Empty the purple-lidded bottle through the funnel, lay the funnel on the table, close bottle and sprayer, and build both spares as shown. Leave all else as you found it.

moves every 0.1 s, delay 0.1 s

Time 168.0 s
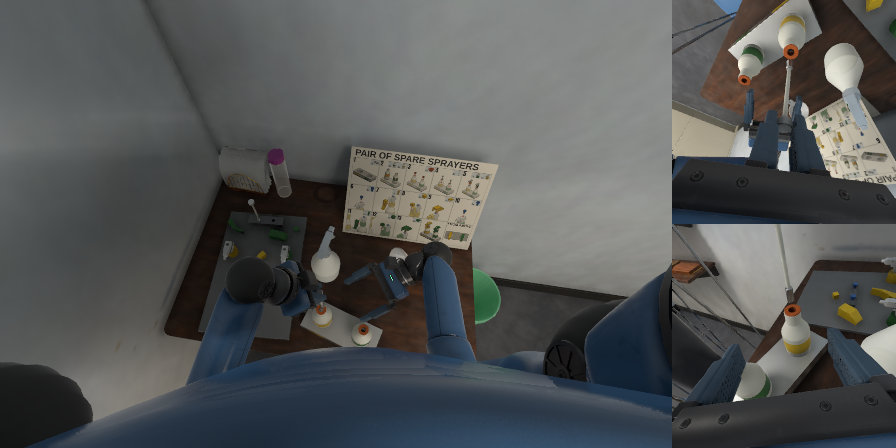C561 R513704305417544465461501592094e554649251 L492673300542589517464499593018e439647220

L500514500502500498500
L501514500502500498500
L500513500
L499513500
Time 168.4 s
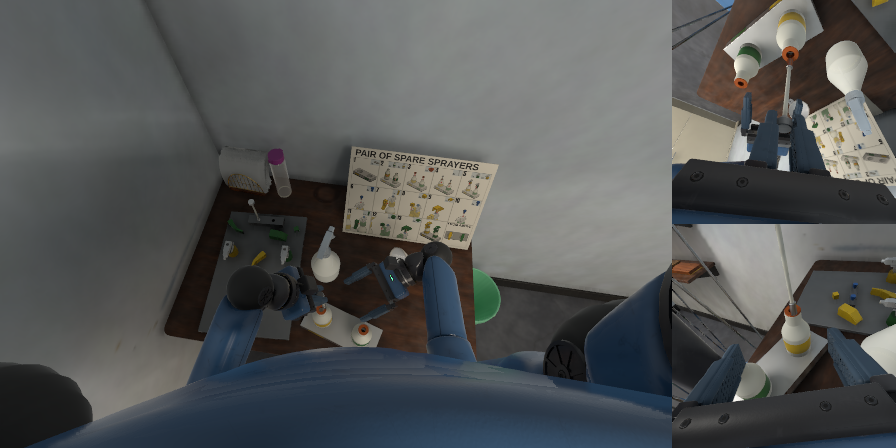C561 R513704305417544465461501592094e554649251 L493678300545587520464498593018e438646217

L499516500499500501500
L499516500
L499515500498500502490
hold
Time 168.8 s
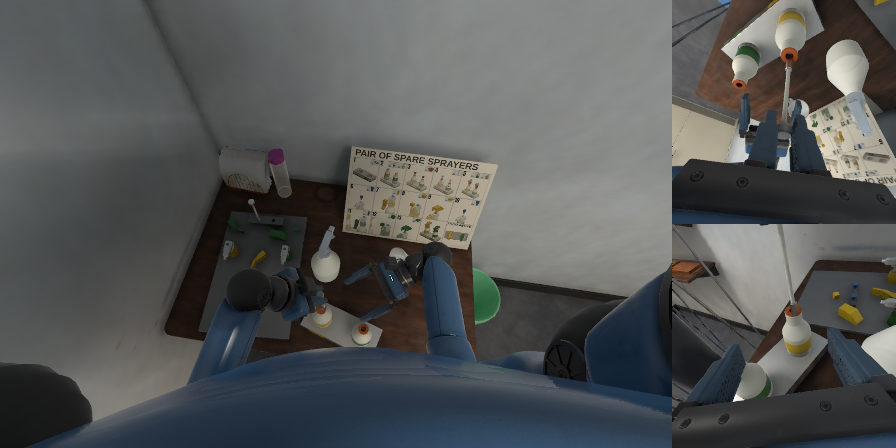C561 R513704305417544465461501592094e554649252 L492680301546586521464497593019e438645216

L500511499
hold
L499510499499500501504
L499510499
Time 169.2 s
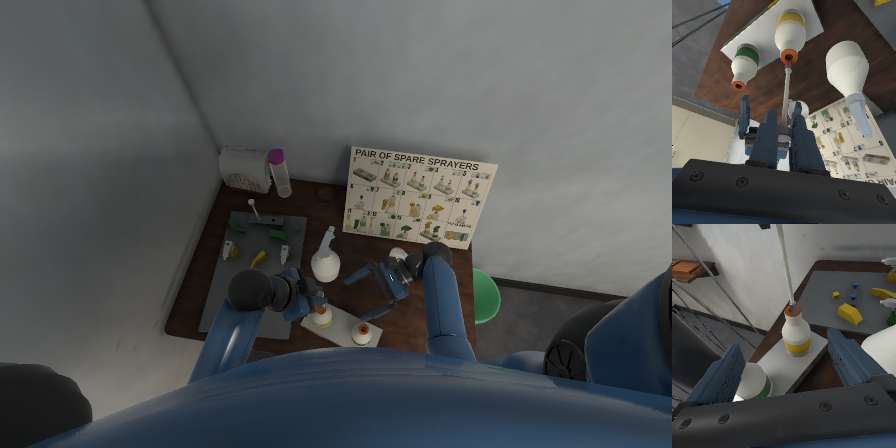C561 R513704305417544465461501592094e554649252 L493681301546586521464497593017e438645216

L500510499498500502500
hold
hold
hold
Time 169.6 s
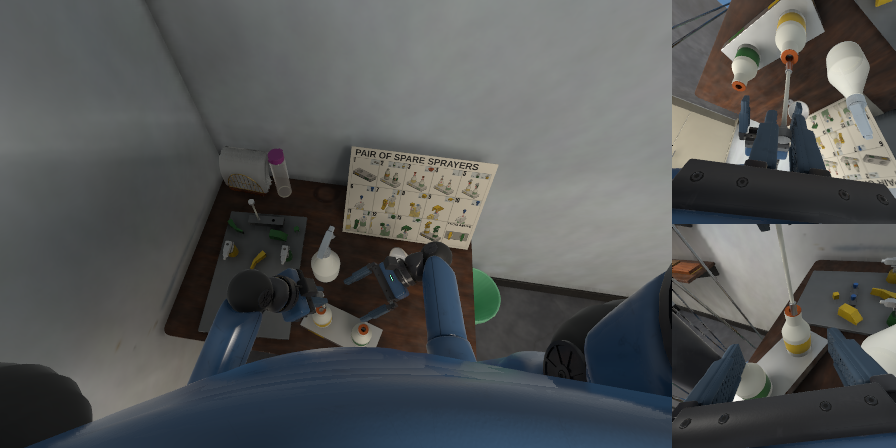C561 R513704305417544465461501592094e554649251 L493681301546586520463498593018e438645215

L499506499
L499503499
L499498500
L500492500
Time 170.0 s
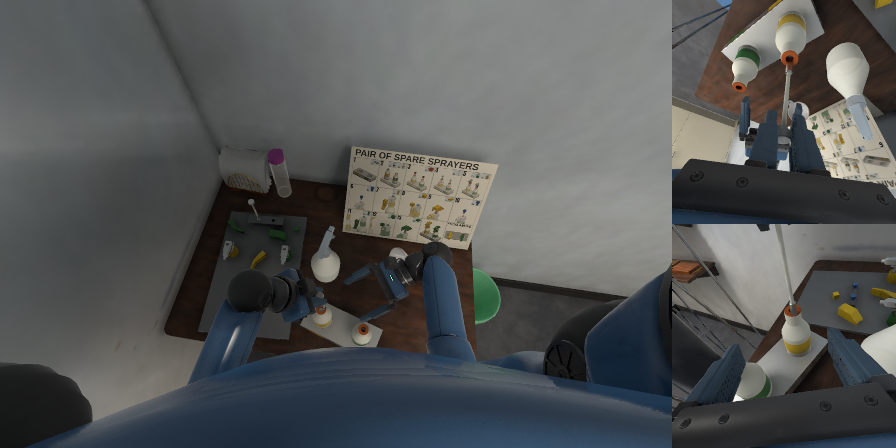C561 R513704305417544465461501592094e554649251 L492681300546587520464498593018e438645215

L501487500
L500487500
L500489500
L500493500
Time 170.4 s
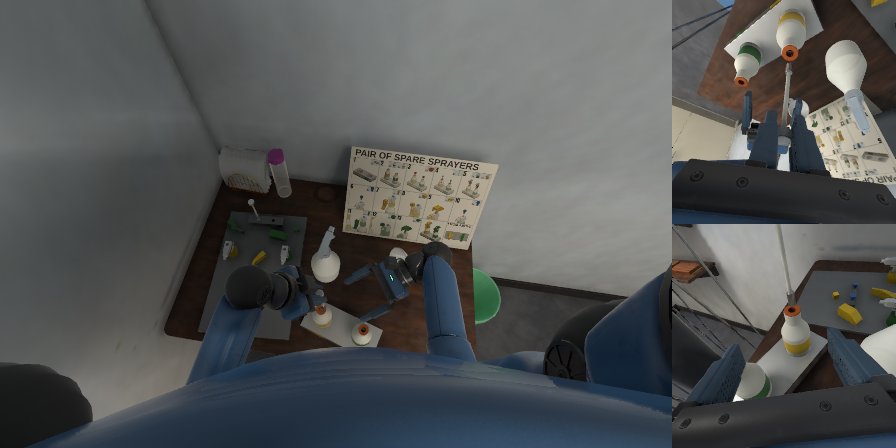C561 R513704305417543465461501592094e554649251 L492676300545587519464498593018e438646217

L500497500
hold
hold
L500496499
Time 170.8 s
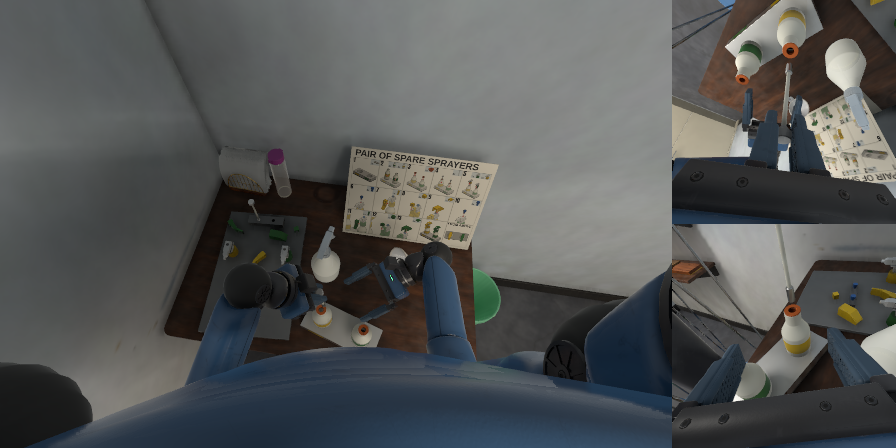C561 R513704305417543465461501592094e554649251 L492675300545587519464498593018e438646217

L500492498
L500491499
L500491500499500500500
L499493501
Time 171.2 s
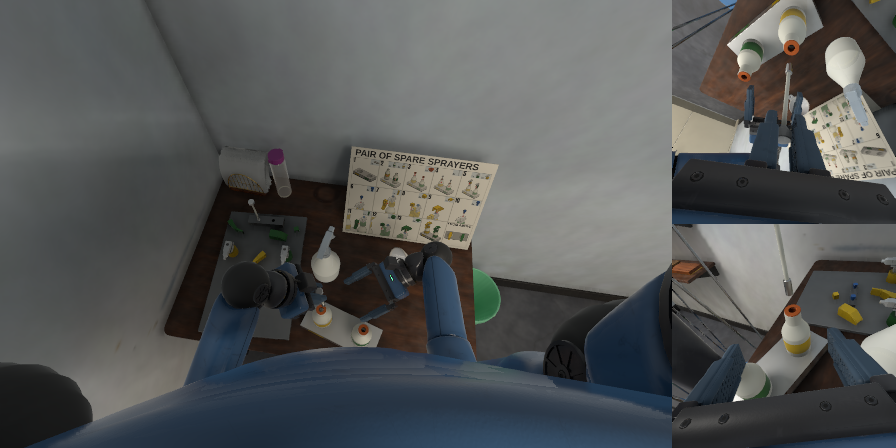C561 R513704305417544465461501592094e554649251 L492672300545587519464498593018e438646218

L499496502
L500498502
hold
hold
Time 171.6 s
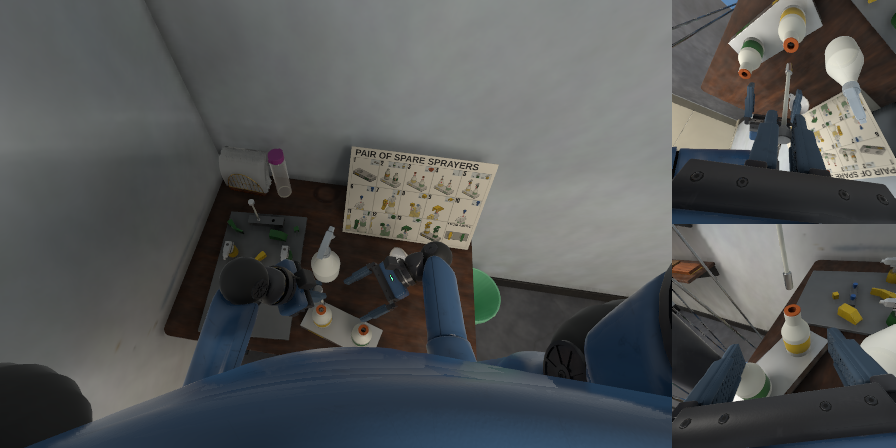C561 R513704305417543465461501592094e554649251 L492670301545587519464499593018e439646219

hold
L500502499
L500505499500500501500
L500510499500500502500
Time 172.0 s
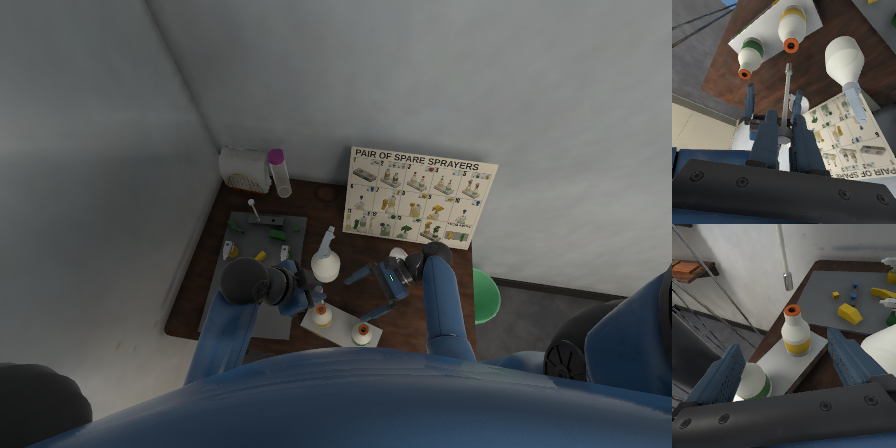C561 R513704305417544465461501592094e554649251 L492671300545587519464499593018e439646219

L500514499499500502500
L500515499499500502500
L500515500500500502500
L500513500
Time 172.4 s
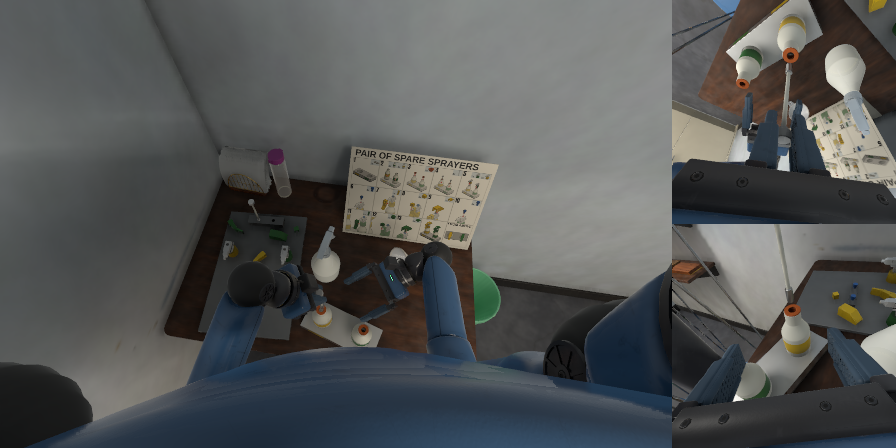C561 R513704305417544465461501592094e554649251 L492677300542589518464499593018e438646219

L500511499
L500509499
L500507500
L499505500
